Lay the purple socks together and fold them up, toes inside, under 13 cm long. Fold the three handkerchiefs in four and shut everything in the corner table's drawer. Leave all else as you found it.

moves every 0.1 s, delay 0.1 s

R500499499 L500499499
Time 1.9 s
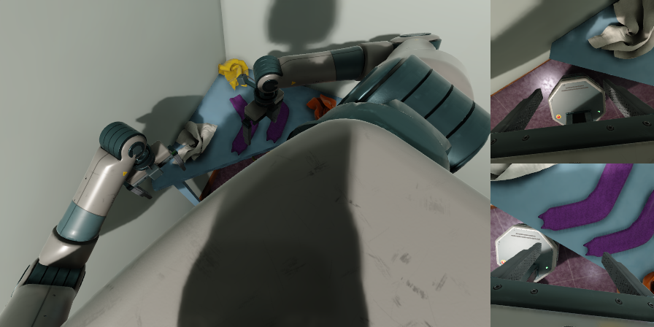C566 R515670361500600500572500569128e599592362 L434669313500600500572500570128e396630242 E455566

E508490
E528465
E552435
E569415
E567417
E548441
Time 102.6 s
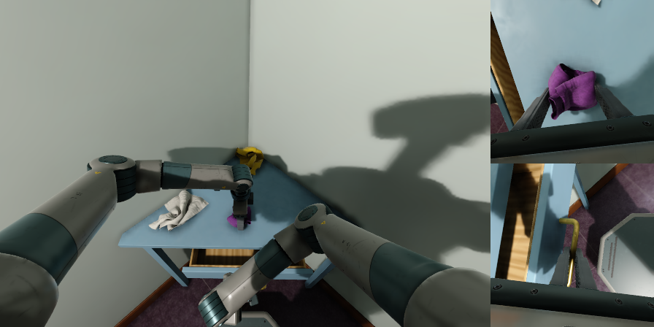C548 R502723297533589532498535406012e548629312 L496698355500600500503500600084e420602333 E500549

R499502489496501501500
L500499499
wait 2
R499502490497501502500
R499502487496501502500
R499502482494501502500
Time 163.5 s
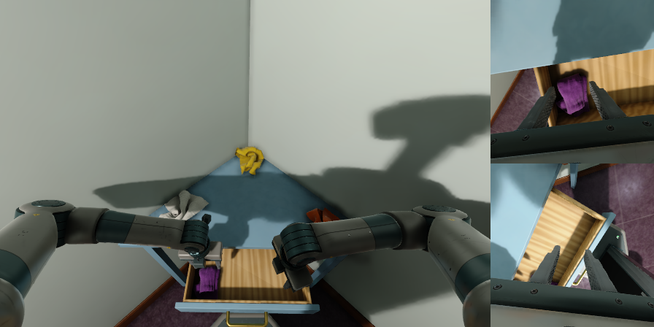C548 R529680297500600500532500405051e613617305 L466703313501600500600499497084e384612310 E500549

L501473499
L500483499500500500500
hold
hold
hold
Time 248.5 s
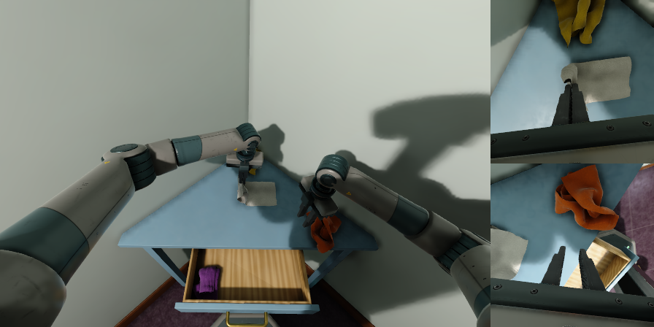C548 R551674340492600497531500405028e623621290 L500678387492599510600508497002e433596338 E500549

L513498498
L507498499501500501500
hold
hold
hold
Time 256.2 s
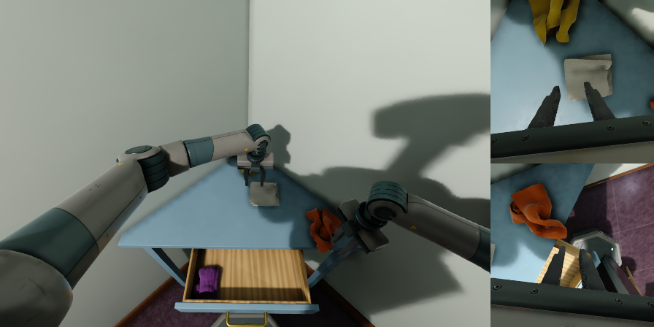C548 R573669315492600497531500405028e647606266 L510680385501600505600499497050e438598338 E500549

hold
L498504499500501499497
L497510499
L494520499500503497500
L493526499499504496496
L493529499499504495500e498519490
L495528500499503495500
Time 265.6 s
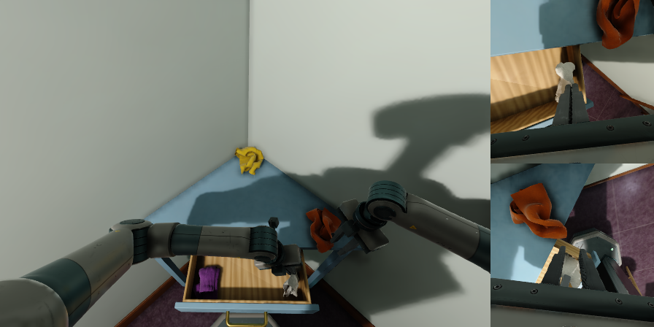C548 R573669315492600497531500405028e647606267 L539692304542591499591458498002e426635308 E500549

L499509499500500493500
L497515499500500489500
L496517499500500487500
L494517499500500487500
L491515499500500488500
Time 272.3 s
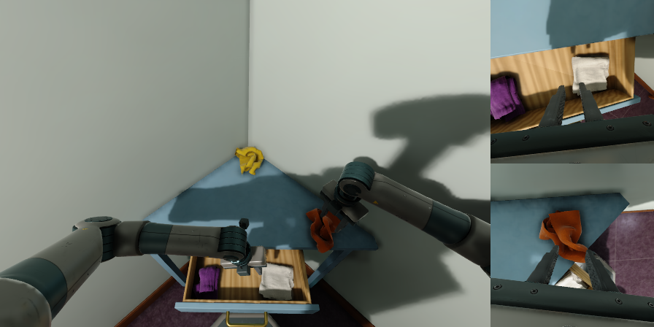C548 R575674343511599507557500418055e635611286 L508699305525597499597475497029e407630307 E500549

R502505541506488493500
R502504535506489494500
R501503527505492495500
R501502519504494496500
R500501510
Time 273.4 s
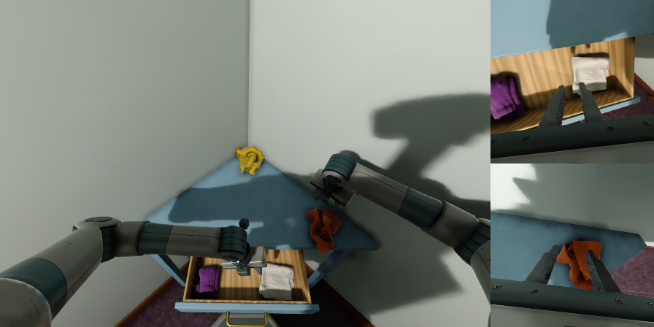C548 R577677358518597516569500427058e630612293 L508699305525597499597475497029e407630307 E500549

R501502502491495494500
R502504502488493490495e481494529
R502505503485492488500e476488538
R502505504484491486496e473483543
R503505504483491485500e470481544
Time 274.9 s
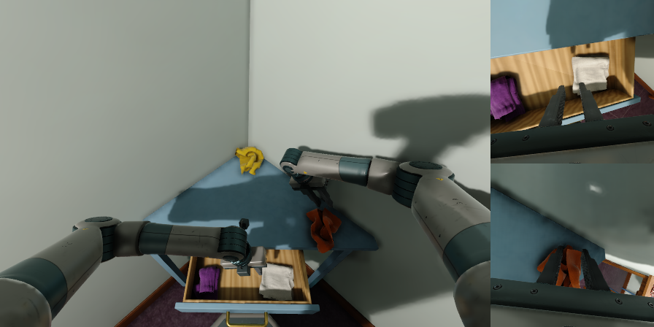C548 R581687362560578482569439461037e602600325 L508699305525597499597475497029e407630307 E500549

R503516497500500500500
R502514497
R501511497
R500506498
hold
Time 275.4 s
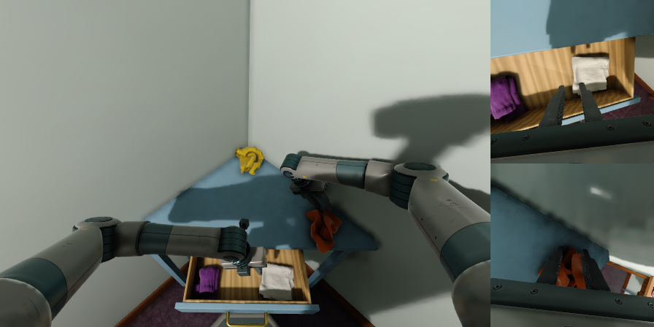C548 R582692361560578482569439461037e600601325 L508699305525597499597475497029e407630307 E500549

R500500499
hold
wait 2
R502500497500500500497
R504500496500500500495
R508500494
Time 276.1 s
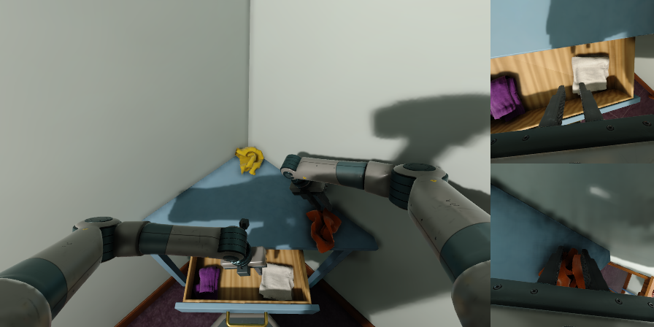C548 R582692361560578482569439461032e601602324 L508699305525597499597475497029e407630307 E500549

R511501492500500500497
R511501492
R510502493500500500494
hold
R501502498500500500490
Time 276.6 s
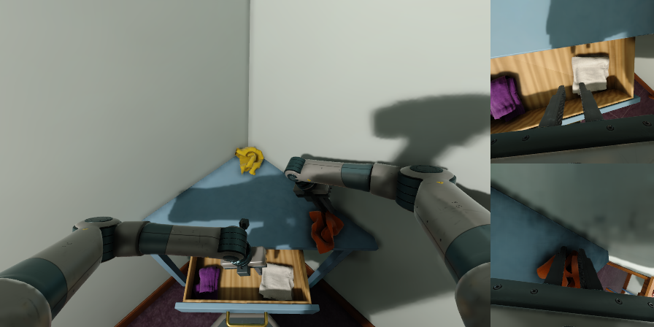C548 R586693359559578482569439461023e604601323 L508699305525597499597475497029e407630307 E500549

R498502500
R496503501500500499493
R495502501
R494502501500500500495
R495501501500500500500
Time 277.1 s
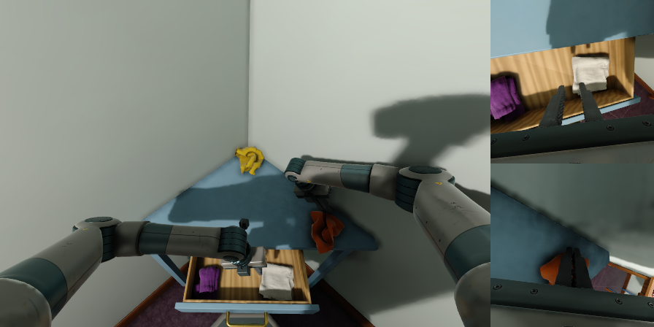C548 R585695359560578482568438461001e603602323 L508699305525597499597475497029e407630307 E500549

R496501501
hold
hold
hold
hold
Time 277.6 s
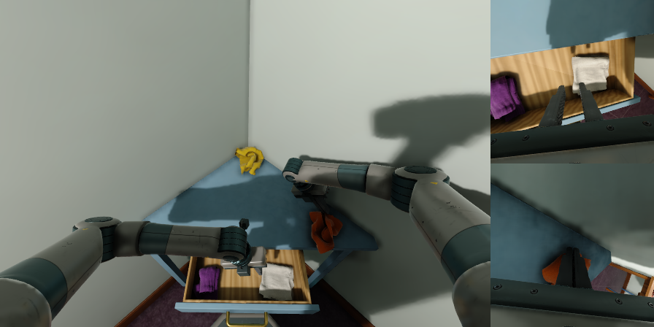C548 R584695360560578482569439461001e601603323 L508699305525597499597475497029e407630307 E500549

hold
Re499506497
Re499513493
Re499520488
Re498523485
Re497525484
Re496525484
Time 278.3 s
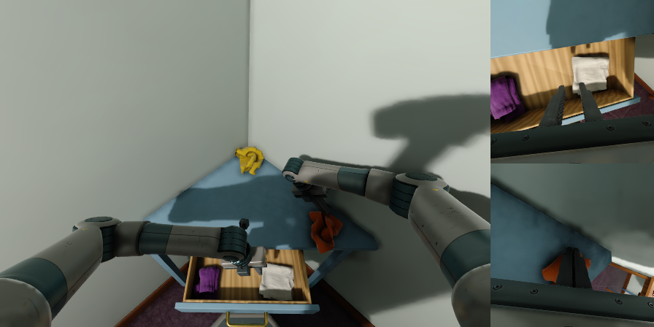C548 R584695360559578482569439461001e602609319 L508699305525597499597475497029e407630307 E500549

hold
Re496513492
hold
hold
hold
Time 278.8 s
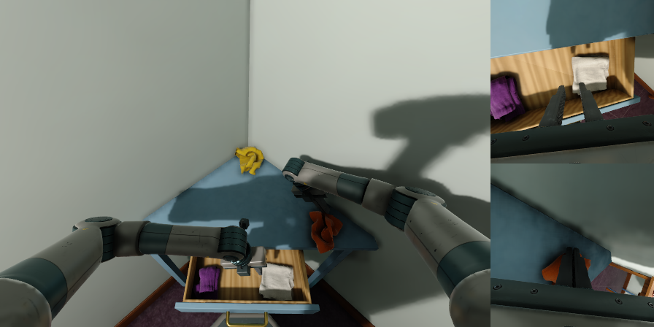C548 R584695360560578482569439461001e601614315 L508699305525597499597475497029e407630307 E500549

hold
R498495499 L497495500
R496490499501501501500e503492505 L493489500500499500500
R493483499502503503500e507484508 L487480502500498500500
R491477500503504504500e510478511 L482473504500497500500
R489473499503505506500e511474513 L477467506500496500500
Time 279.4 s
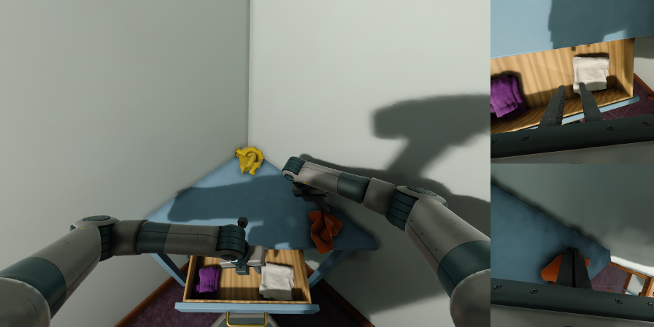C548 R583692360558579482569440459001e603611317 L506695306525597499597475498029e404628308 E500549

R487471499503506506500e512473512 L475464506500496500500
R483472499504507507500e510473512 L475466507500495500500
R481473499504508508500e509474511 L478470507500495501500
R476475500505509510500e508475511 L481477509500493500500
R472476501506511512500e508475510 L484482510499493500500
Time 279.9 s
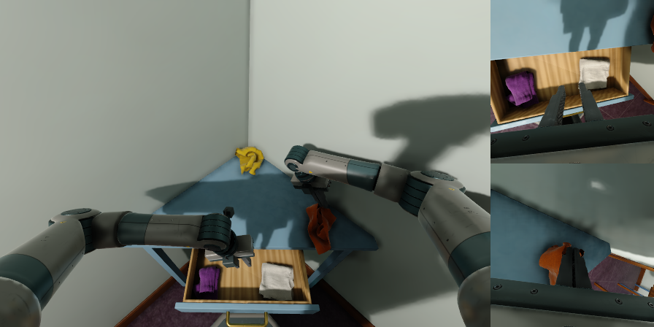C548 R577682360550585482570449450001e608600321 L497683309525597501597475504029e396622310 E500549

R468477501507512513500e509472510 L485486512497491500500
R464477502508514515500e509476507 L486486514496490500503
R461477501509515516500 L486488517494488500500
R459477502510516516500 L487488519493486499500
R459477501511516517500 L487489521492484498500
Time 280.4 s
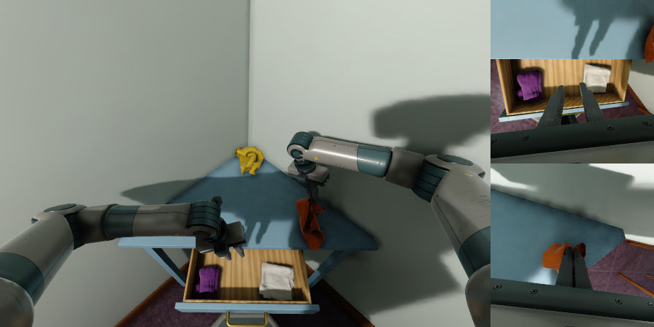C548 R564673361531594485568468434001e612592323 L491677314525597500595476518032e390618310 E500549

R459476502511516516500 L488489522491483497503
R460476501512515516500 L488489524490482497500
R461476501512515516500 L488490525490481496500
R465475501512515515500 L488490527489480495500
R468474501511514514500 L488491527489479494505
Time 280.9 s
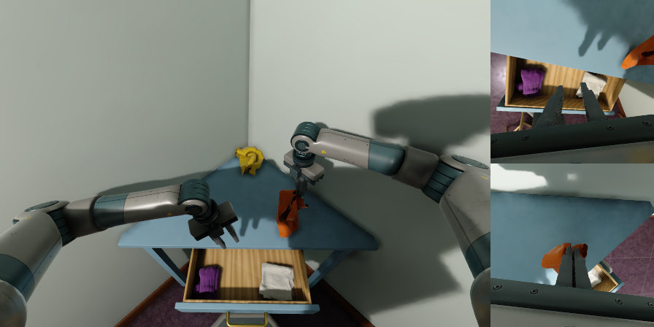C548 R549664362508600497556493418001e616593320 L487674324529595493587476543035e384614309 E500549

R471472500511513514500 L488491528489479493500
R474471500511513514500 L490491528489479492500
R476468500511513514500 L491492529490479491500
R477465500512514515500 L492492528490479491504
R478462499512514515500 L493493527491480490500
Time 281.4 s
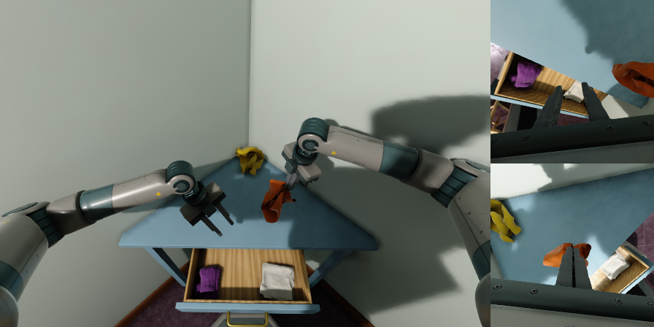C548 R538653363491599512540515410001e621593317 L483670335541590489569477569044e379612306 E500549

R479460499513514516500 L493493527491480490500
R480459500513513515500 L494494526492481489500
R481459500514512515500 L495494525493481490503
R481459500514511514500 L496495523495482490500
R482461500513510513500 L497495522496483490500
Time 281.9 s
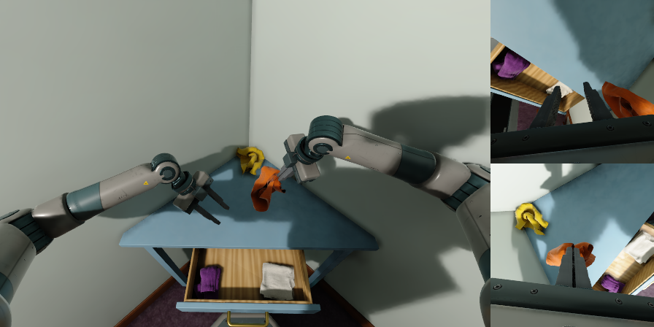C548 R529638364477592532519537409001e625594315 L480668346556583491545478587047e375612301 E500549

R483463500513509512500 L497496519496485491500
R484466500512508510500 L497496518497487492500
R486470500511506508500 L496497515497489493500
R488474500509505507500 L497497512498491494503
R491480500507504505500 L498498509499493495500
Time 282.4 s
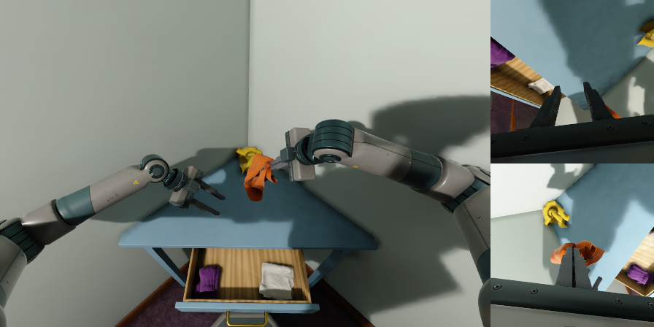C548 R522625364469581550503553415001e622595315 L478667353566575499526479594048e371614296 E500549

R494486500505503504500 L499498506
R497492499 L500499503500497498500
R499495498 L500498501
hold
hold
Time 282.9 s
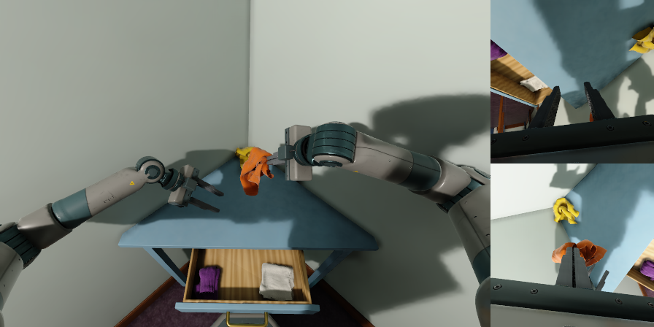C548 R520620364467577555498557418001e621596315 L477666355569573502520479596050e370614294 E500549

hold
hold
hold
hold
R501500499
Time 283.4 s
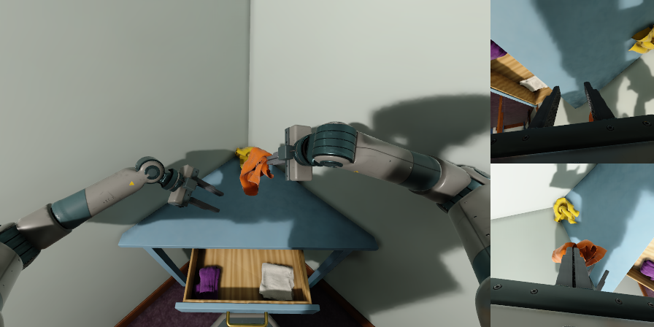C548 R520620364467577555498557418001e621596315 L477666355569573502520479596050e370614294 E500549

hold
hold
hold
hold
hold
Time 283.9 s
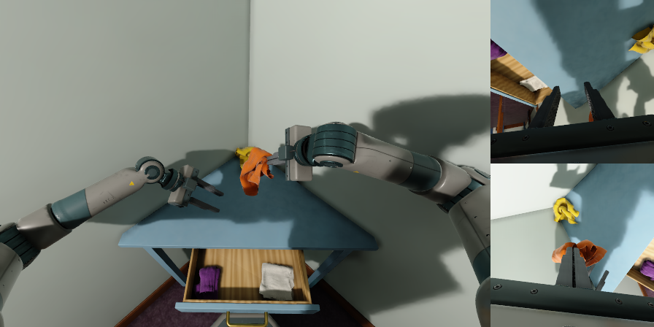C548 R520620364467577555498557418001e621596315 L477666355569573502520479596050e370614294 E500549

hold
hold
hold
hold
hold
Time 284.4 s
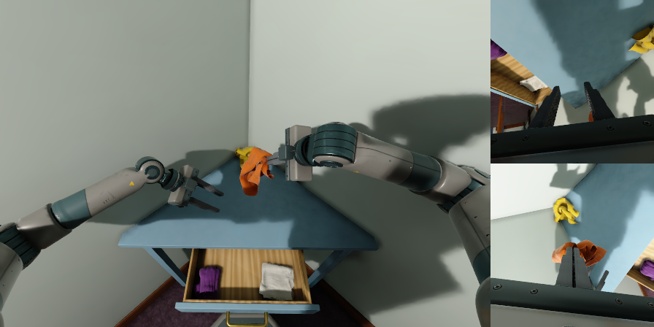C548 R520620364467577555498557418001e621596315 L477666355569573502520479596050e370614294 E500549

hold
Le500497503
Le495487509
Le491476515
Le489468519
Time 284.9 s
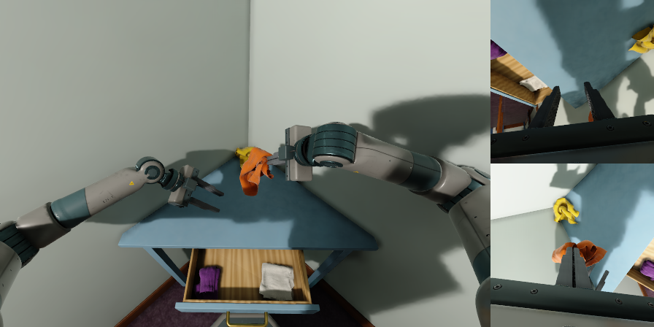C548 R520620364467577555498557418001e621596315 L477666355569573502520479596050e369611296 E500549

Le490465521
Le491464521
Le493465521
Le496465521
Le498466521
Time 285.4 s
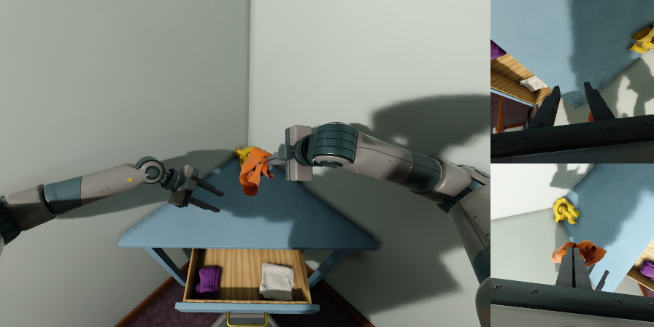C548 R520620364467577555498557418001e621596315 L477666355569573502519479596050e365597304 E500549

Le499465521
L500502498
hold
hold
hold
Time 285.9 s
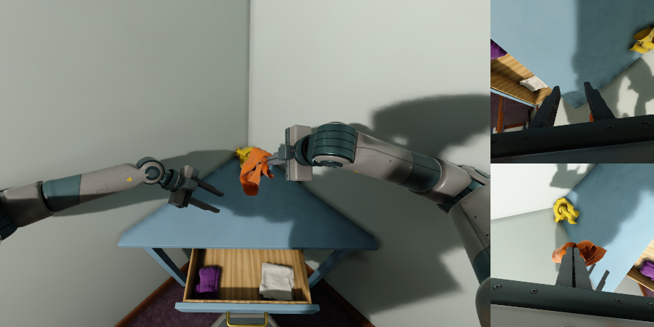C548 R520620364467577555498557418001e621596315 L477667354569573502520479596050e365597304 E500549

hold
hold
hold
hold
hold
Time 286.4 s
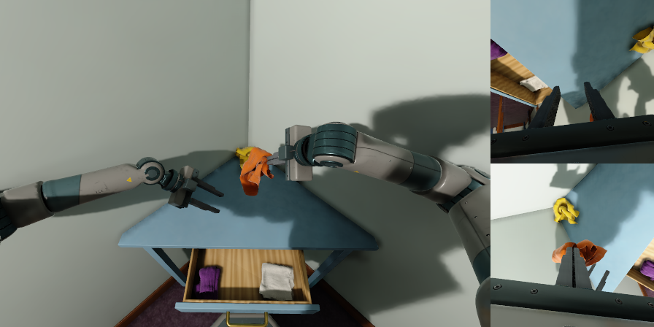C548 R520620364467577555498557418001e621596315 L477667354569573502520479596050e365597303 E500549

hold
hold
hold
hold
L501499499e503507498
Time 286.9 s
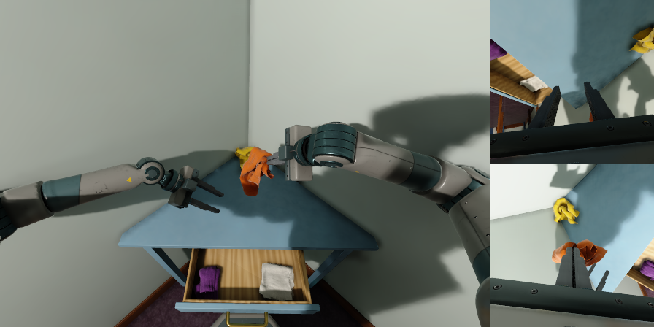C548 R520620364467577555498557418001e621596315 L477667354569573502520479596050e365597303 E500549

Le505516493
Le507525488
Le509530486
Le510531485
Le512532484
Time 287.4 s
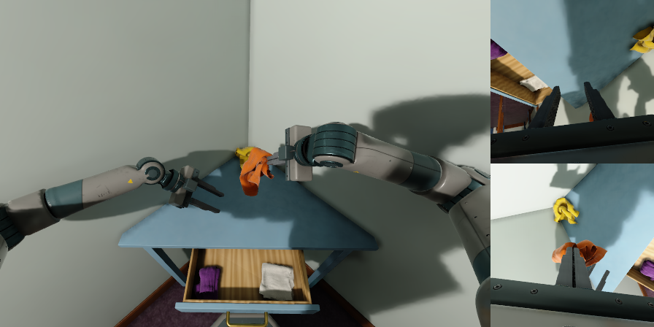C548 R520620364467577555498557418001e621596315 L478667354569573502520479596050e367605299 E500549

Le514532484
Le515532484
Le516531485
hold
hold
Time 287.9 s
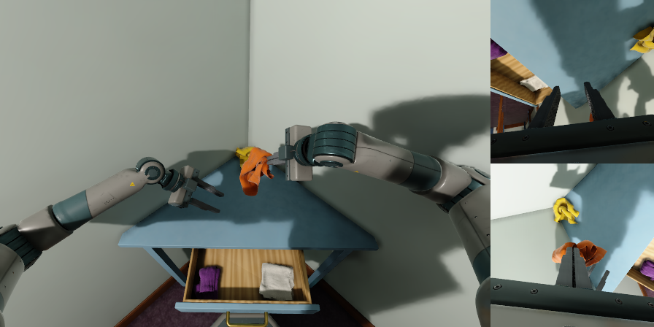C548 R520620364467577555498557418001e621596315 L477666354569573502520479596050e372617293 E500549

hold
hold
hold
L502499499500498500500
L503498499499496500500
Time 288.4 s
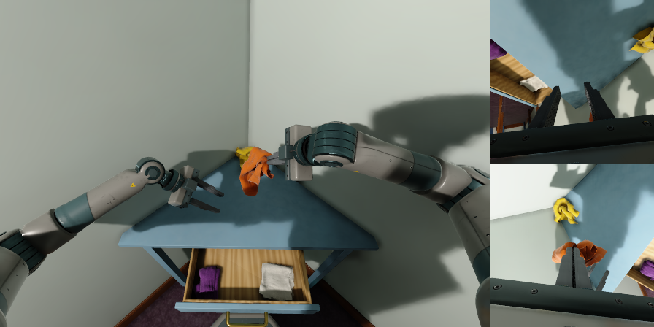C548 R520620364467577555498557418001e621596315 L478666355569573502519479596050e372618292 E500549

L506497499498493500500
L508495500497489500500
L511494500497485500500
L513493500496482500500e507511494
L515493500496480500500
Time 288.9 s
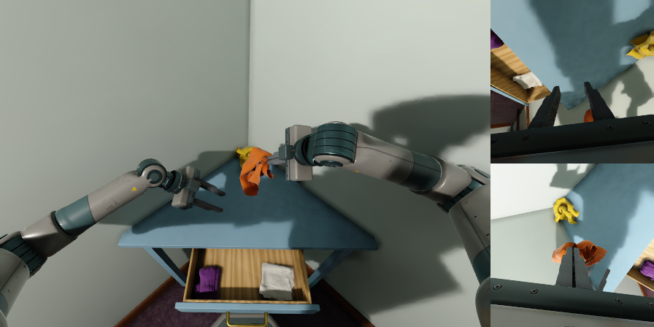C548 R520620364467577555498557418001e621596315 L481665355568573509505483598050e373620291 E500549

L517493500495478500500
L518492501495477500500
L518492500495476499500
L518491501496476499500
L518491501496475498500
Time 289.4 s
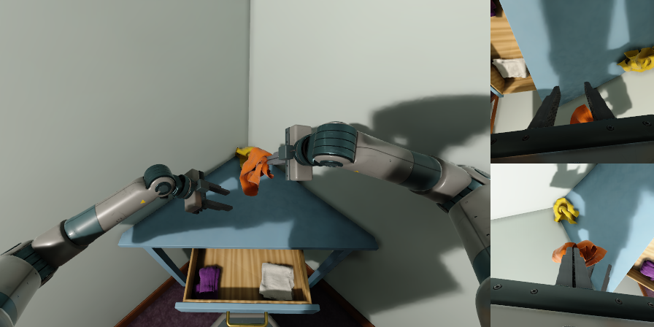C548 R520620364467577555498557418001e621596315 L487663355563574524475490596050e378626288 E500549

L518491501496475498500
L518491501495476498500
L517491501496477498500
L515492501496478497500
L513493500497480497500
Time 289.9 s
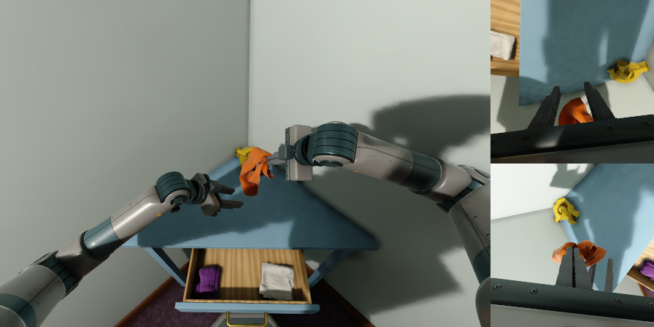C548 R520620364467577555498557418001e621596315 L494660356555574538446496584050e390636285 E500549

L511494500497483498500
L509495500498487499500
L507496500499491499500
hold
hold
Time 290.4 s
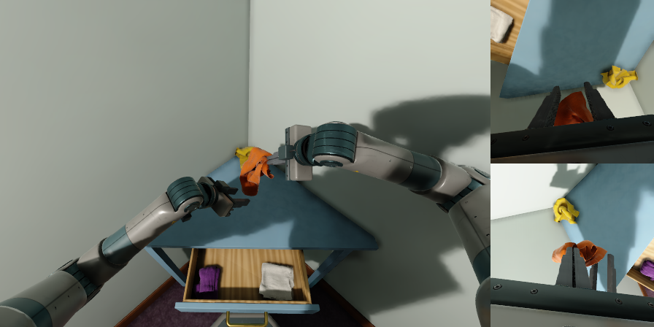C548 R520620364467577555498557418001e621596315 L497658356549574545432500573050e398641284 E500549

L500499499500499500500
hold
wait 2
Re497508498
Re490522494
Re483535490
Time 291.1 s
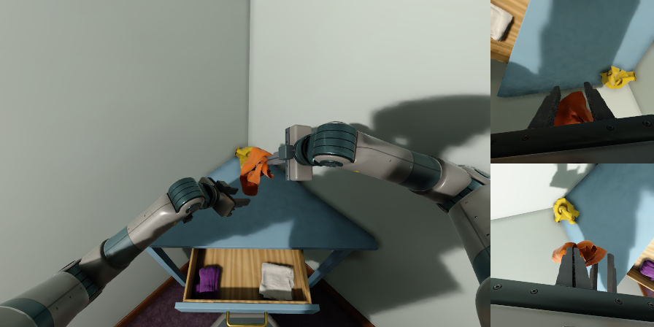C548 R520620364467577555498557418001e620598315 L497658356549574546431500573050e399642284 E500549

Re477543487
Re473546486
Re469547485
Re466546485
Re463544484
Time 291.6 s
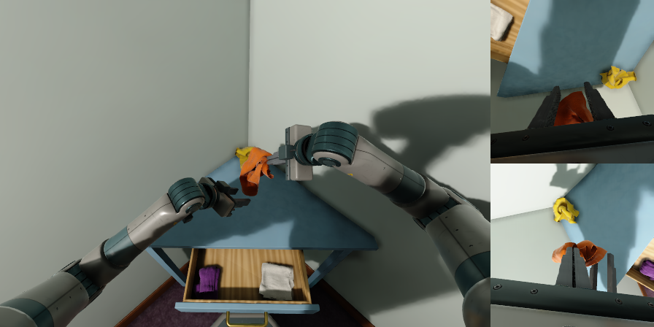C548 R520620364467577554498557418001e610615310 L497658356549574546431500573050e399642284 E500549

Re460542484 L500499499
Re467533487
hold
hold
hold
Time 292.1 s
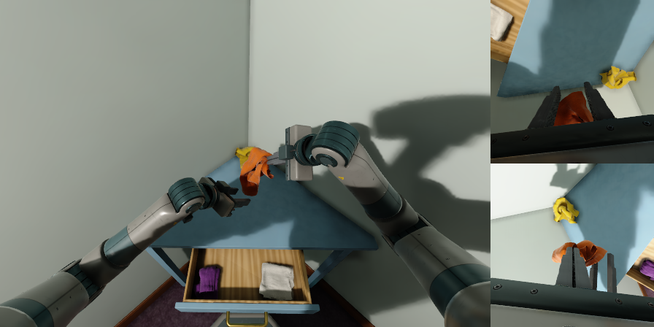C548 R520620364467577555498557418001e599626305 L497658356549574546431500573050e399642284 E500549

hold
hold
hold
L497499498500501500500
L492498497500503499500
L486497495501507499500
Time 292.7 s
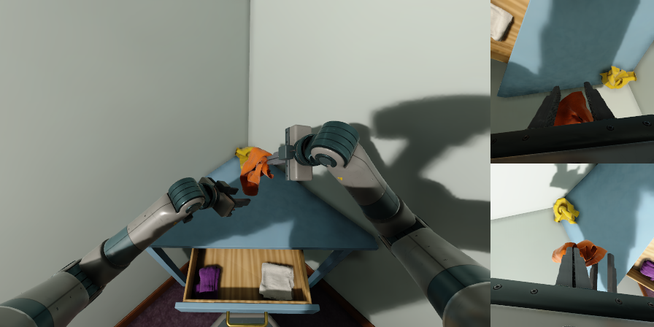C548 R520620364467577555498557418001e599626305 L497658356549574546432500573050e398641284 E500549

L480496493501510498500
R499499499500498500500 L476496492502512498500
R499499499500496500500e512492501 L475495491502514498500
R500499499500493500500e521486502 L478495491502515497500
R500500499500489500500 L484494492502515497500
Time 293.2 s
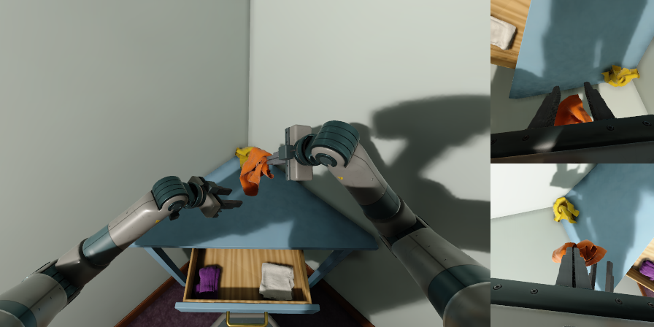C548 R520620364466577554500557418001e602625306 L489657354556573539443500582050e384634281 E500549

R500500499500485501500 L491494493502515497500
R500500498500482501500 L498494493502516497500
R500500498500480501500 L503494493501517496500
R499499498501478500500 L507494493501518496500
R499500499501477500500 L509494494501519496500
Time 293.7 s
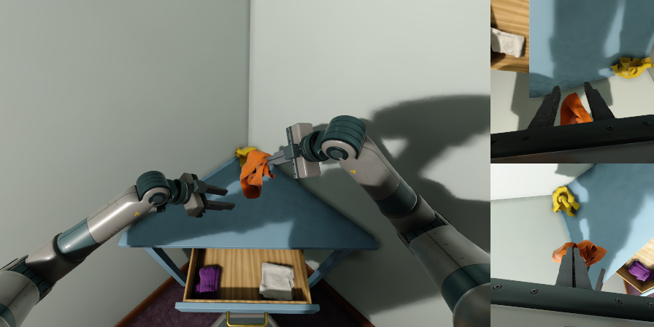C548 R519621364456577546517557420001e610620304 L487655351567569528462500592050e376627283 E500549

R499500499500476500500 L511493494502520495500
R499500499500477501500 L512493494501519495500
R499499499500478501500 L512493494501518495500
R499499498500481501500 L511494494501516496500
R500499498500483500500 L510495495501515496500
